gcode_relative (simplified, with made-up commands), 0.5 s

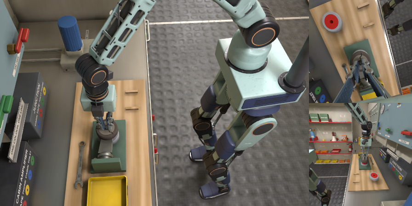R 543 131 114, -1 0 -100, -98 19 0, 12. Base. Camera 480 681 1010, -10 -56 -82, -98 18 0

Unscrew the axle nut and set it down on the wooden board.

G91 G1 X-0.1 Y0.0 Z1.2 A0.6 B-0.7 C60.5 S0.0
